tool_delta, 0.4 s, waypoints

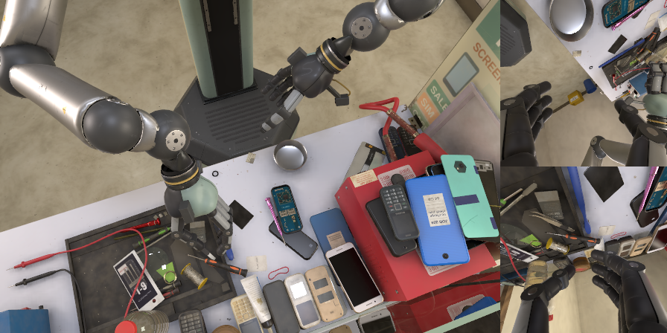R -86 655 114, 22 81 -55, 97 -14 18, 24, tips 0 -22 145, 23 20 147, 0 20 147, -23 20 147. L 35 614 376, -65 72 -23, -17 -44 -88, 97, tips 0 58 145, 23 -57 146, 0 -57 146, -23 -57 146. Camera 772, -1 93 38, 100 1 0

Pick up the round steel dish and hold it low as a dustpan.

R502503516502506479500t500499500i500500500m500500500r500500500 L523492520514523548501t500501499i500500500m500500500r500500500
